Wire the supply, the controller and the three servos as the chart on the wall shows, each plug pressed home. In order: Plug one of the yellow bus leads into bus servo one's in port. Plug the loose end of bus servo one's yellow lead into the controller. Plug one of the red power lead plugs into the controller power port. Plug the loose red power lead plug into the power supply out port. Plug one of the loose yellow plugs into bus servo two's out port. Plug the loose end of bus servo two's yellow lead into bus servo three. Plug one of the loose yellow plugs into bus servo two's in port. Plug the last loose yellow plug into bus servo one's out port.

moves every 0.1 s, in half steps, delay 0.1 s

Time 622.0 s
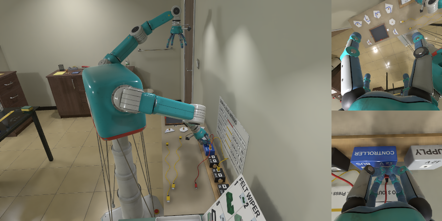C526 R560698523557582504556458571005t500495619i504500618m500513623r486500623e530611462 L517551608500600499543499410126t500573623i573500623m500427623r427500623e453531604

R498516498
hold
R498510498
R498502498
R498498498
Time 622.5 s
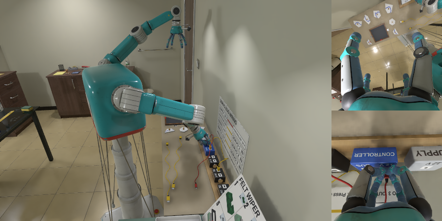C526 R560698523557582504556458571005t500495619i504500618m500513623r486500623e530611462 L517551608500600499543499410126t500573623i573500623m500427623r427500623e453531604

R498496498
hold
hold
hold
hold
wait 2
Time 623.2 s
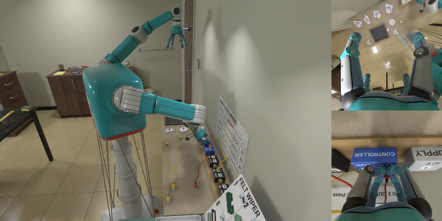C526 R560698523556583504556459572005t500495619i504500618m500513623r486500623e530611462 L517551608500600499543499410126t500573623i573500623m500427623r427500623e453531604

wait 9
R498498498t500518486i476500478m500463469r537500468
R498500498t500509493i486500489m500474481r527500480
Rt500493501i506500501m500495496r506500495
R498498498t500484504i517500505m500508500r493500500
R498496498i518500505m500509500r491500500
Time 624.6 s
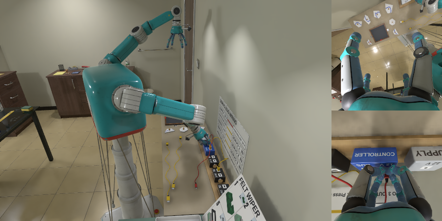C526 R560698523556583504556459572008t500493619i504500618m500514623r486500623e530611462 L517551608500600499543499410126t500573623i573500623m500427623r427500623e453531604

R498494498t500488503m500509501r491500500
R494494499t500489504
R488492498t500489503i507500502m500502500r498500500
R478486499t500490503i506500502m500499500r501500500
R468480500t500491503i503500501
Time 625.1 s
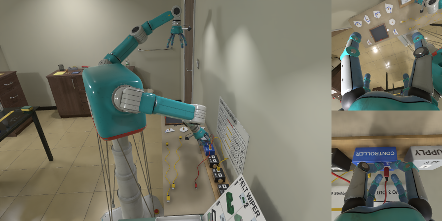C526 R559697523556583503556459572029t500481622i521500622m500523623r477500623e531611461 L517551608500600499543499410126t500573623i573500623m500427623r427500623e453531604

R460468500t500501500i497500499m500497499r503500499e508482499
R455462498498500500500t500507498i493500497m500495498r505500498e510476499
R463472483491492509500t500506498i495500498m500497499r503500499e510478488
R475484467484484518500t500500499i501500500m500502500r498500500e513472480
R480490460481480521500t500496501i506500502m500505502r495500502
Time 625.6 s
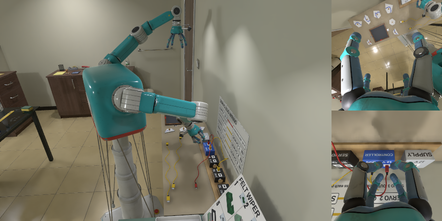C526 R549690520552585502555465576026t500480622i518500621m500519622r481500621e534604458 L517551608500600499543499410126t500573623i573500623m500427623r427500623e453531604

R480492460479480521500
R479492463479480523500
R479490463479480523500m500502500
R480490460479480523500r499500500
R480492460479480523500
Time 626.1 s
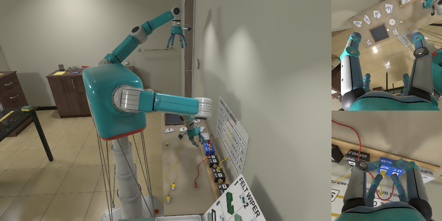C526 R544689510536593493545489589035t500476623i524500623m500524623r476500623e536599454 L517551608500600499543499410126t500573623i573500623m500427623r427500623e453531604

R480492460479480521500
R480490460477480521500
R480492460477480523500
R482492460479480523500
R482494460479480521500
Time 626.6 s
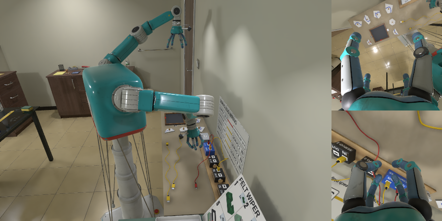C526 R538688499519596478527516595036t500476623i524500623m500525623r476500623e537595451 L517551608500600499543499410126t500573623i573500623m500427623r427500623e453531604

R484494460479480521500
R486494460479480521500
R486494458479480521500
R488496457479480523500e501496504
R488498457479482523500
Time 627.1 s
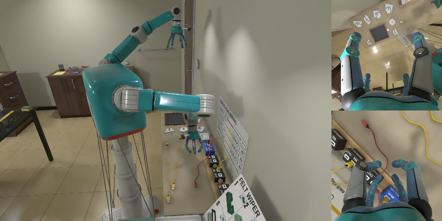C526 R534687486504591460500540592036t500476623i524500623m500525623r476500623e538593450 L517551608500600499543499410126t500573623i573500623m500427623r427500623e453531604

R490498457479480521500
R490498457479480521500
R492498457479480521500
R494500456479480523500
R496502456477480523500
